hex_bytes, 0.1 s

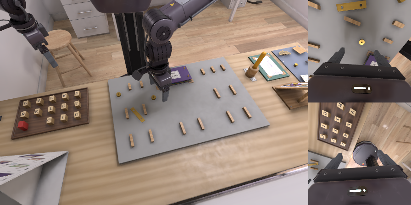R -423 446 509, 0 100 0, -67 0 74, 110. L 7 560 422, 0 100 0, -48 0 87, 92. Base. Camera 629, -2 84 54, 100 2 0

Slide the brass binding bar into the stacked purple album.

80080080080080080000093E7B07FD7FF800780291800800800
